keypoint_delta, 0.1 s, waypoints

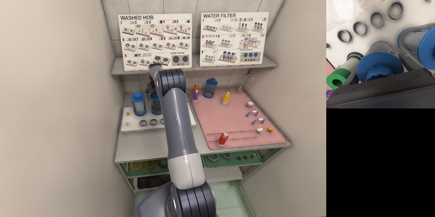R -42 591 687, 0 100 0, -100 0 0, 104. Base. Camera 738, 0 70 71, 100 0 0

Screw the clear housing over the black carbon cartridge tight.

R500501501483499492519499505 B500500500
